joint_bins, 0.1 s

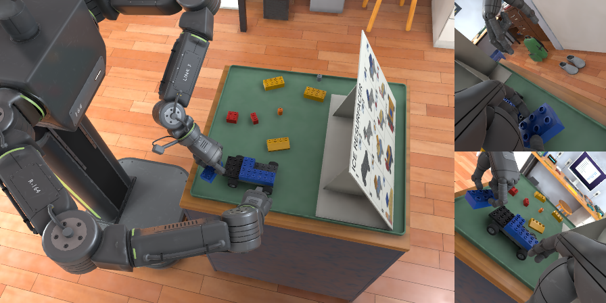R joints 85 41 -94 66 125 -67 -73, 587 -194 121, 0 1 -100, 3 100 1, 76, tips 12 -5 104, 20 84 105, 5 83 105, -9 34 55, -18 32 50. L joints 99 7 -120 111 44 -65 107, 449 -76 78, 3 -1 -100, -96 29 -3, 17, tips 14 -19 91, 14 -59 91, 5 -38 53, -8 -35 47, -18 -35 43. Torso joints 683. Base. Camera 691 -512 958, -21 48 -85, 97 24 -10

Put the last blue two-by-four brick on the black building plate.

128 128 128 128 128 128 128 239 128 128 128 128 128 128 128 128 128 128 128 128 128 128 128 127 135 130 124 131 142 105 4 128 128 128 128 128 128 128 128 128 128 128 128 128 128 128 128 128 128 128
